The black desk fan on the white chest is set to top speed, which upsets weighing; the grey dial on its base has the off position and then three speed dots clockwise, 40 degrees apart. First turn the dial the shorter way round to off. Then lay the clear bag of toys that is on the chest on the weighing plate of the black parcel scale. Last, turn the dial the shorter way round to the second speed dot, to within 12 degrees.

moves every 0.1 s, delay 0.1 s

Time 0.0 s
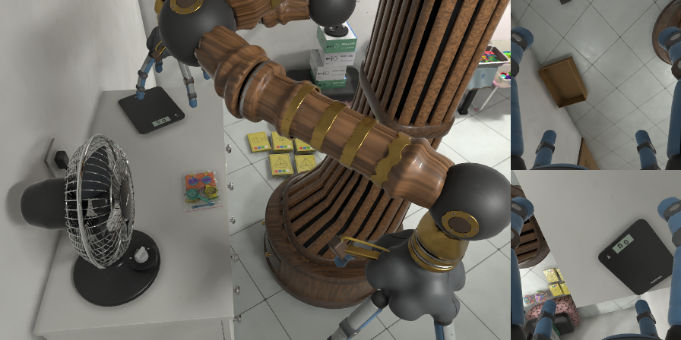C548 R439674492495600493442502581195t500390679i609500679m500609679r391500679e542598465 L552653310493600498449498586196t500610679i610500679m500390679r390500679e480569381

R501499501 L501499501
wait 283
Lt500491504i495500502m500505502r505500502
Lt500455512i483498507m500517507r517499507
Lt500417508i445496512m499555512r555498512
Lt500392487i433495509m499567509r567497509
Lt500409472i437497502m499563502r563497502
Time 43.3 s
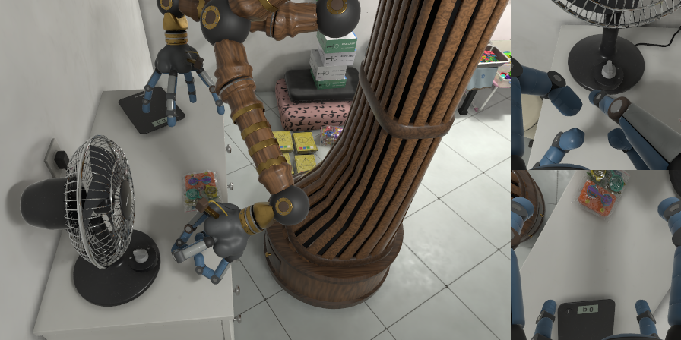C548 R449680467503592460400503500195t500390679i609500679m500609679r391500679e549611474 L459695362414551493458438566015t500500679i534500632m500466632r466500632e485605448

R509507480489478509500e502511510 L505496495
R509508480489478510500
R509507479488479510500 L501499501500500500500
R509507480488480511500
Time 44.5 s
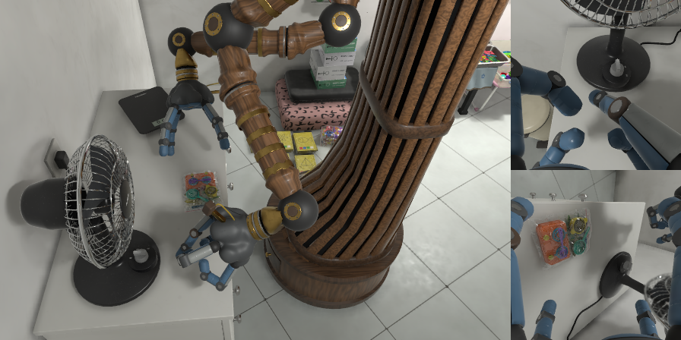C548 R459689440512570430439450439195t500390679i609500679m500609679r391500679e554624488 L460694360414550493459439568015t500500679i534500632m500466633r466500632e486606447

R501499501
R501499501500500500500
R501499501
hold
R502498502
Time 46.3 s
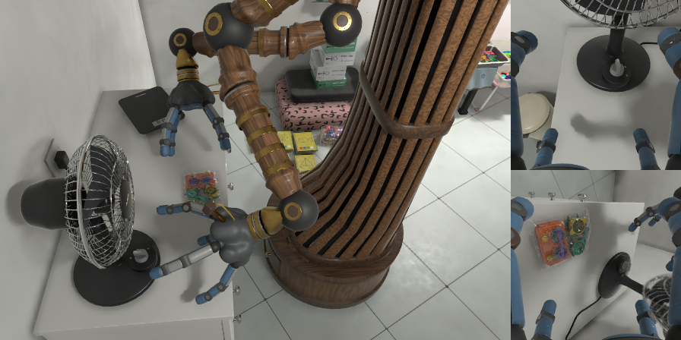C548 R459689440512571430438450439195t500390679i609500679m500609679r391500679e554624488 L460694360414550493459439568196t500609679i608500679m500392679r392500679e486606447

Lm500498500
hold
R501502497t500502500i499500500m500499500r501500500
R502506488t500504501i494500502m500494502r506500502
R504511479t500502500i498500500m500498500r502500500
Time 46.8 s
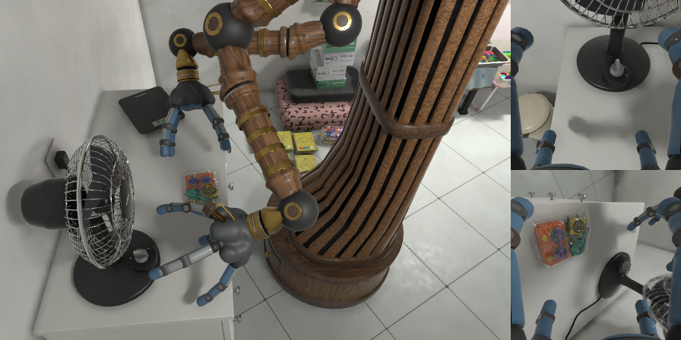C548 R459690438512570430438450439195t500392679i609500679m500609679r391500679e554624488 L460694360414550493459439568196t500610679i610500679m500390679r390500679e486606447

R505515472500499500500t500502501i497500501m500497501r503500501
R505516470t500505501i492500502m500492502r508500502
R504516472t500499500i501500500m500501500r499500500e494494493
R503516478500500501500t500503500i495500501m500495501r505500501e494495494
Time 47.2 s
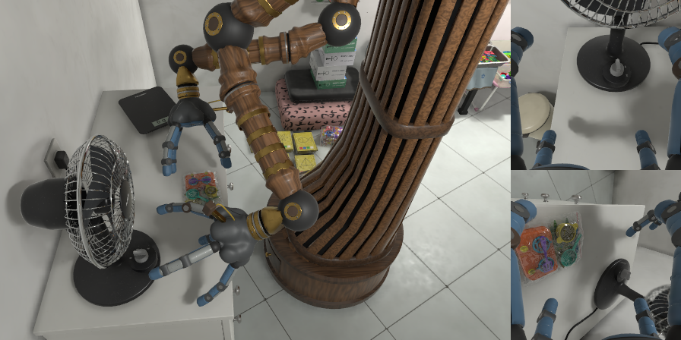C548 R461697426513570430439450438187t500396680i602500681m500602681r398500681e552622486 L460694360414550493459439568196t500610679i610500679m500390679r390500679e486606447

R503516487t500498499i504500498m500504498r496500498
R502516494t500503500i498500500m500498500r502500500
R502514497t500498499i504500498m500504498r496500498
R501510498t500504499i498500499m500498499r502500499
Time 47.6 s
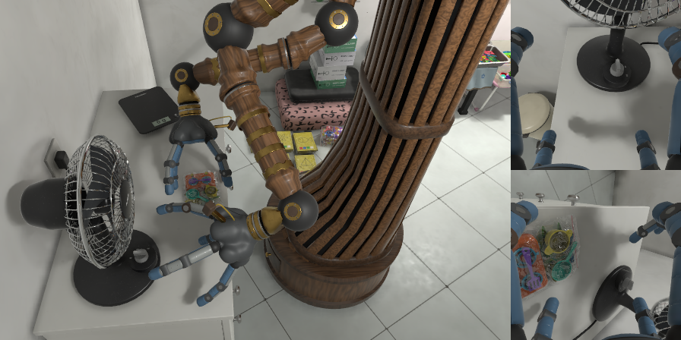C548 R462705420513571430439450438187t500396680i603500680m500603680r397500680e550622486 L460694360414550493459439568196t500610679i610500679m500390679r390500679e486606447

R501504500t500503499
R501501502t500505499i497500499m500497499r503500499
R501501503t500504500i496500500m500496500r504500500
R501501504t500508500i491500500m500491500r509500500
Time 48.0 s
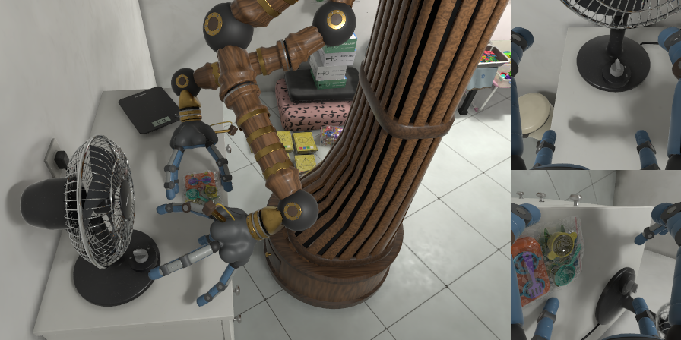C548 R462707420513571430439450438180t500401678i601500679m500601679r399500679e550623487 L460694360414550493459439568196t500610679i610500679m500390679r390500679e486606447

R501502504t500500501i498500501m500498501r502500501
R500502504t500502501i493500501m500493501r507500501
R500502504t500506502i488500502m500488502r512500502
R500503504t500509501i483500502m500483502r516499502
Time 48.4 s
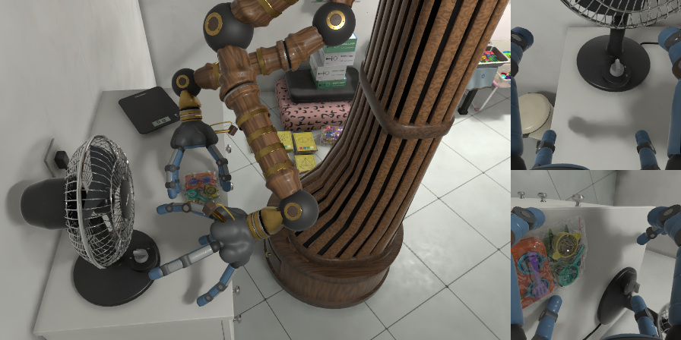C548 R462708421513571430439450438168t500406680i594500680m500594680r407501680e550623487 L460694360414550493459439568196t500610679i610500679m500390679r390500679e486606447

R500504504t500509501i486500501m500486501r514499501
R500503504t500508500i489500500m500489500r511500500
R500503504t500507500i492500499m500492499r509500499
R500503504t500508498i491500498m500491498r509500498
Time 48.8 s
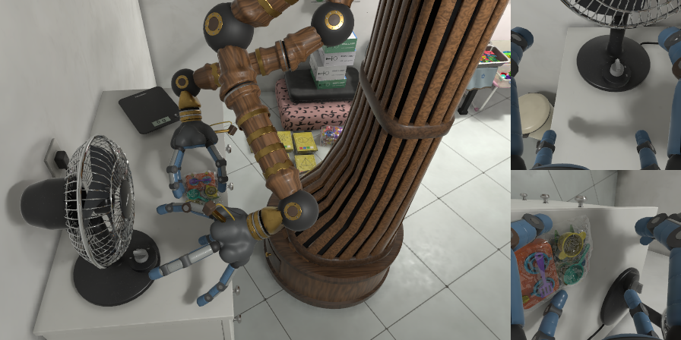C548 R462709422513571431439451438140t500417681i577500681m500577681r423501681e549623488 L460694360414550493459439568196t500610679i610500679m500390679r390500679e486606447

R500503504t500510499i490500498m500490498r511499498
R500503504t500513499i488500498m500488498r513499498
R500503504t500513499i487500498m500487498r514499498
R500502504t500514498i487500498m500487498r515499498
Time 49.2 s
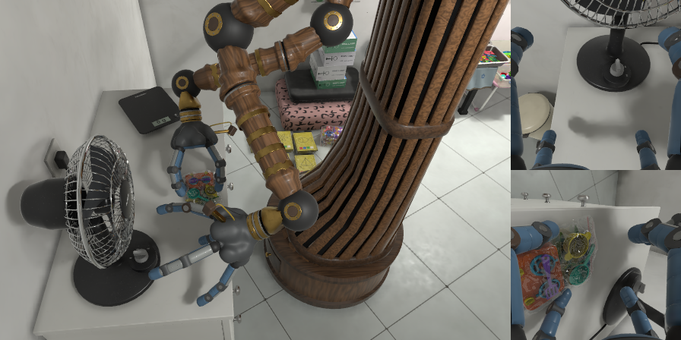C548 R461711423513571430439450438116t500429679i564500679m500564679r434501679e549624489 L460694360414550493459439568196t500610679i610500679m500390679r390500679e486606447

R501501504t500514498i487500498m500487498r516499498
R501501504t500514498i488500498m500488498r515499497
R501502503t500512498i489500498m500489498r513499497
R501496502t500508500i495500500m500495500r508498499e497497496
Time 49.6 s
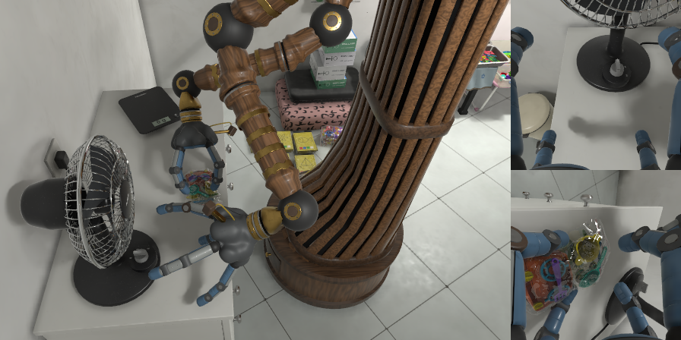C548 R461712425513571430439450438085t500444677i549500676m500549676r449502677e548625490 L460694360414550493459439568196t500610679i610500679m500390679r390500679e486606447

R501486501i499500501m500499501r503498501
R501478501i502500502m500502502
R501474502r500498501
R501474501t500501500
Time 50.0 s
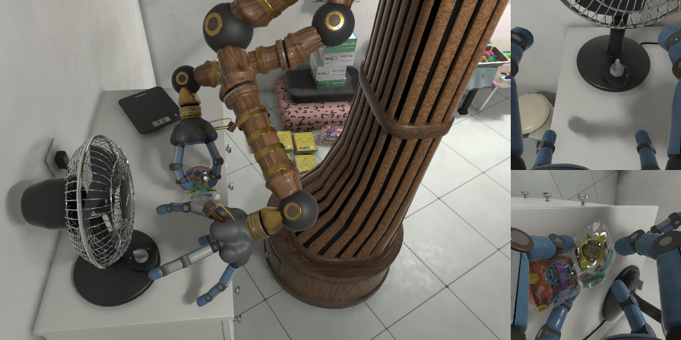C548 R461706425513571430439450438079t500449678i547500677m500547677r451501677e551623487 L460694360414550493459439568196t500610679i610500679m500390679r390500679e486606447

R501477501i501500501m500501501r500499501
R500484501t500501501i502500501m500502501
hold
hold
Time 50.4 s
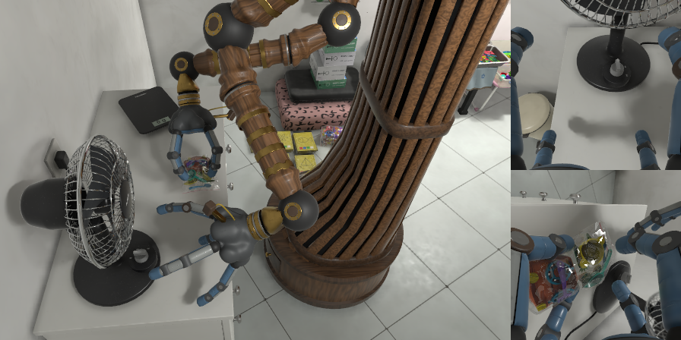C548 R461697425513571431439450438081t500448679i549500678m500549678r449501679e553623486 L460694360414550493459439568196t500610679i610500679m500390679r390500679e486606447

hold
hold
hold
hold
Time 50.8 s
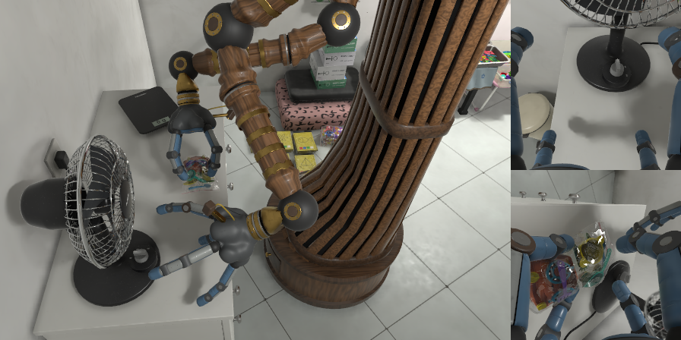C548 R461698425513571430439450438081t500448679i549500678m500549679r449501679e553623486 L460694360414550493459439568196t500610679i610500679m500390679r390500679e486606447

hold
hold
hold
hold
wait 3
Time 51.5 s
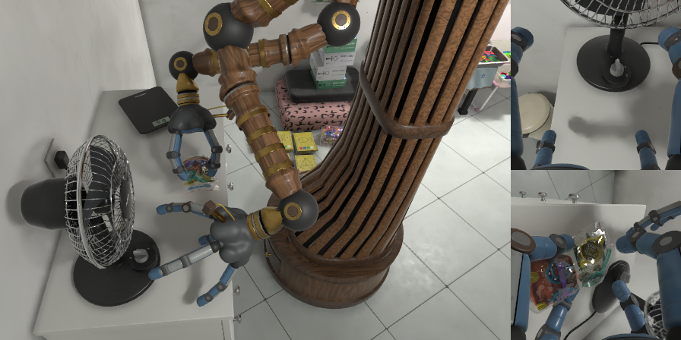C548 R461698425513571430439450438081t500448679i549500678m500549679r449501679e553623486 L460694360414550493459439568196t500610679i610500679m500390679r390500679e486606447

hold
hold
hold
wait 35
R496497511501504500500e499498497 Lt500494500i494500500m500505500r505500500
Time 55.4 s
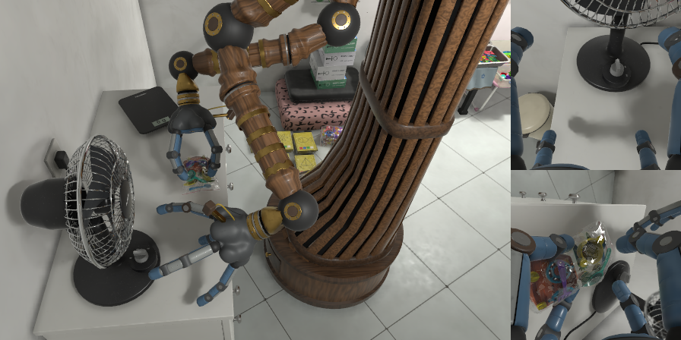C548 R461698425513571430439450438081t500448679i549500678m500549679r449501679e553623486 L460694360414550493459439568196t500610679i610500679m500390679r390500679e486606447

R490495523502508500500e501498498 Lt500489500i489500500m500511500r511500500
R484492535503511500500e501501501 Lt500488500i488500500m500511500r512500500
R479492544503514500500e501502502 Lt500491500i488500500m500511500r511500500
R477492547503516500500e499501501 Lt500494500i488500500m500511500r511500500
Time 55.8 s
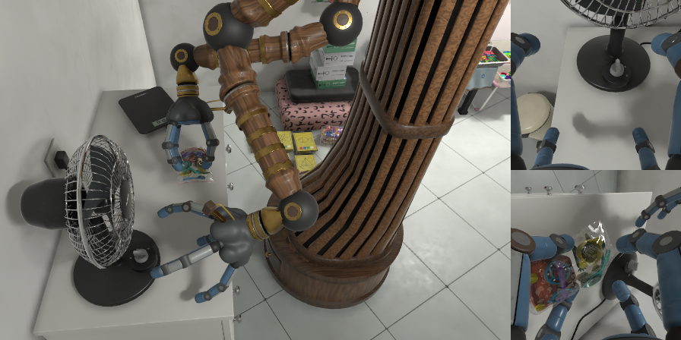C548 R454695437503573432431452445081t500448679i549500679m500549679r449501679e555623486 L460694360414550493459439568177t500598679i598500679m500401679r402500679e486606447

R477493547503516500500e497500501 Lt500495500i488500500m500511500r511500500
R477494547502516500500e495500501 Lt500495500i488500500m500511500r511500500
R477495548501516500500e493500501 Lt500493500i488500500m500511500r511500500
R477496547501516500500e491500500 Lt500493500i488500500m500511500r511500500
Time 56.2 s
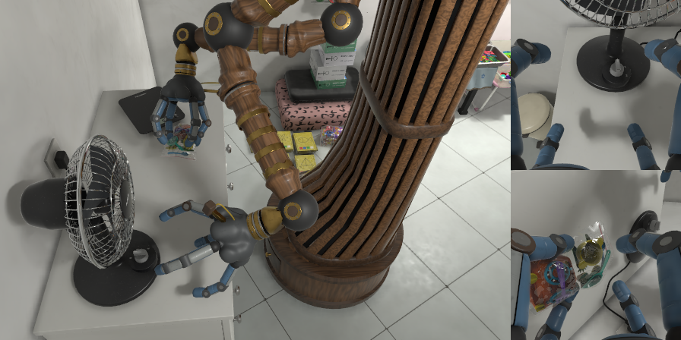C548 R443693457487575435420454463081t500448679i549500679m500549679r449501679e553623487 L460694360414550493459439568156t500590679i583500679m500415679r415500679e486606447

R477496547501516501500e490500500 Lt500492500i488500500m500511500r512500500
R476497548501517501500e489499501 Lt500491500i488500500m500511500r512500500
R476498548500517501500e487499501 Lt500491500i488500500m500511500r512500500
R477500548500517501500e485499502 Lt500491500i488500500m500512500r512500500
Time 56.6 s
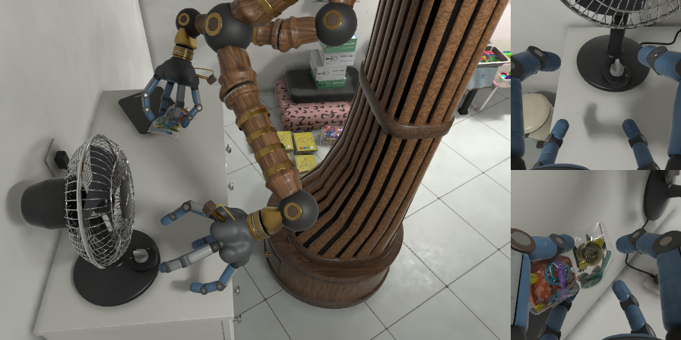C548 R431692478471576441413454484081t500448679i549500679m500549679r449501679e549623487 L460694360414550493459439568132t500580679i569500679m500428679r429500679e486606447

R477500547499516502500e484499502 Lt500491500i488500500m500512500r512500500
R477501547498516502500 Lt500490500i488500500m500512500r512500500
R477502547498516502500 Lt500488500i488500500m500513500r512500500
R477502547498516503500 Lt500488500i490500500m500513500r513500500
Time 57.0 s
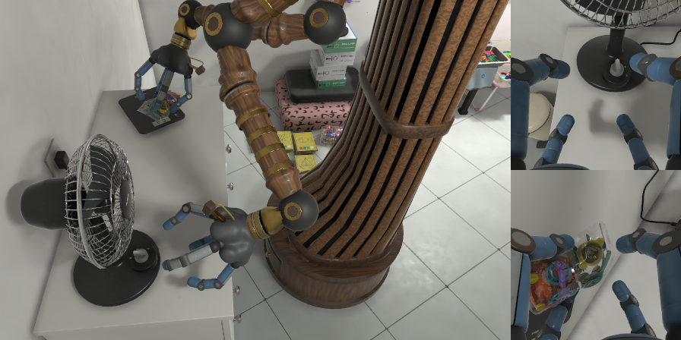C548 R420692499456574449412452506081t500448679i549500679m500549679r449501679e541623489 L460694360414550493459439568106t500568679i554500679m500442679r444500679e486606447

R477503547498515503500 Lt500488500i495500500m500506500r506500500
R478505545498513502500e476501510 Lt500487500i496500500m500506500r505500500
R479508540499510502500e475501512 Lt500488500
R483511526499507502500 Lt500493498i487500496m500514496r513500496
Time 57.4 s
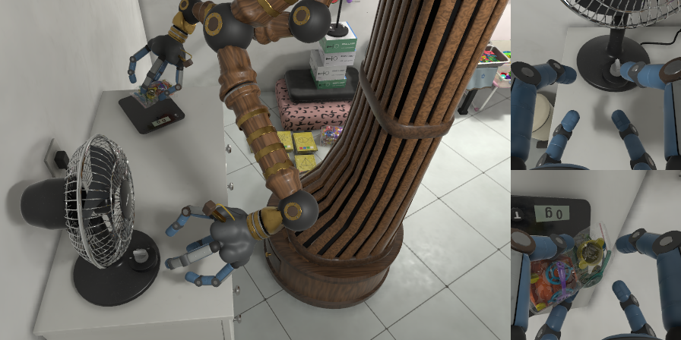C548 R408694519444570457417450526081t500448679i549500679m500549679r449501679e531623493 L460694360414550493459439568080t500552679i547500679m500452679r453500679e486606447

R488515512 Lt500498500i499500500m500501500r501500500
R492518502 Lt500499500
R494519497 Li506500502
R495517495 L501499501m500498500
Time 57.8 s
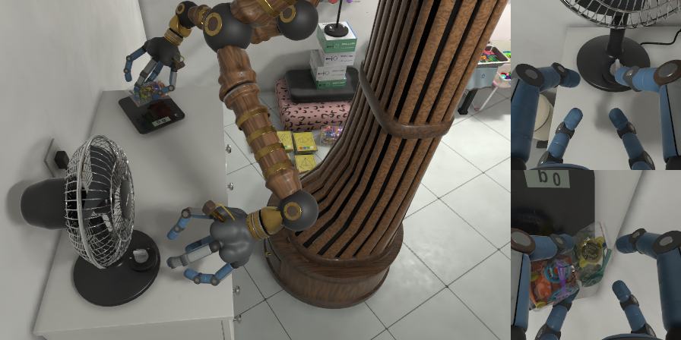C548 R402702524441570458419450530081t500448679i549500679m500549679r449501679e527625498 L460694360414550493459439568072t500547679i544500678m500455679r456500679e486606447

R495514497500501500500t500501500r501499500 Lt500499500
R495505497t500490502i512500502m500512502r490499502
R496495497t500468503i534500503m500534503r468499503
R497491498t500457499i547500500m500547500r455499499
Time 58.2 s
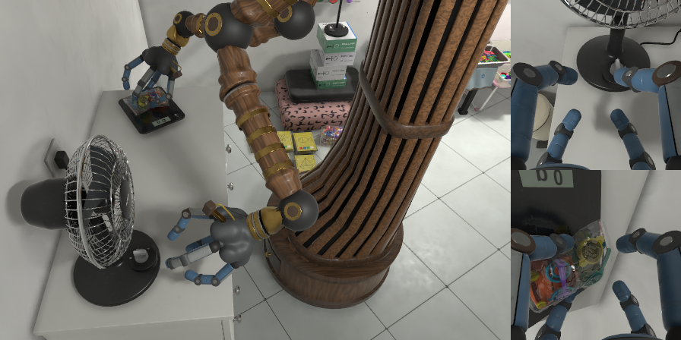C548 R400706522441569459419450530093t500442681i555500680m500555680r444501680e526625498 L460694360414550493459439568072t500546679i545500679m500455679r455500679e486606447

R497491498t500464497i538500498m500538498r462499497
R497492498t500479497
R497493498t500487497r489499498
R496492498
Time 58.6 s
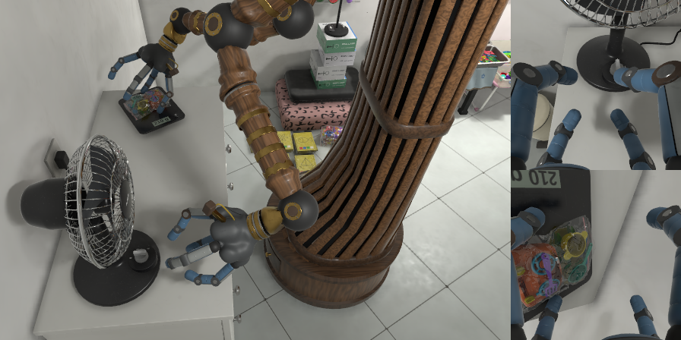C548 R398703521441570459419450530178t500400679i598500679m500598679r402500679e525624497 L460694360414550493459439568072t500546679i546500679m500455679r455500679e486606447

R497491498t500501500r499500500
R498493499
R500496500e495497498
R501498501
